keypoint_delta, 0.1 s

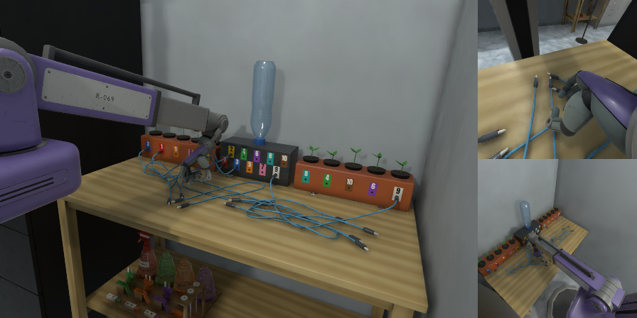R -117 403 985, 26 88 -39, -95 18 -25, 8, tips 18 29 104, 18 67 105, 7 37 86, -9 31 78, -18 32 71. Base. Camera 444, 1 30 96, 100 -5 0

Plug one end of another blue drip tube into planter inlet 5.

R500500500495501499504499501t500500500i501500500m500500500r500500500l500500501 B498539500
